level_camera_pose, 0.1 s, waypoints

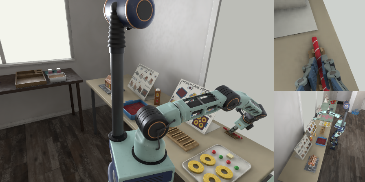R 683 690 998, -3 84 54, 85 -27 46, 11. Base. Camera 731, 1 38 92, 100 -3 0
R671672499497584554585473546011 B500500500

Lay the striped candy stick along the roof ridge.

R668666496498584555585473545009
